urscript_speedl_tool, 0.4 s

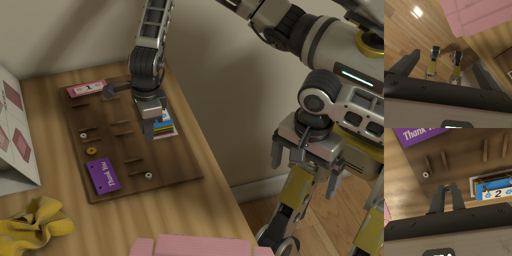R -93 1058 1117, 0 100 -1, -31 1 95, 15. L 221 891 822, 0 100 0, -77 0 63, 110. Base. Camera 1159, 1 68 73, 100 -1 0

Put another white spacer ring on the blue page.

speedl(in_tool([-0.083, 0.125, -0.003, 0.00, 0.00, -0.02]), a=5) # right
rq_move(226) # right
speedl(in_tool([0.000, 0.000, 0.000, 0.00, 0.00, 0.00]), a=5) # left
rq_move(0) # left
set_base([0.000, 0.000, 0.000])
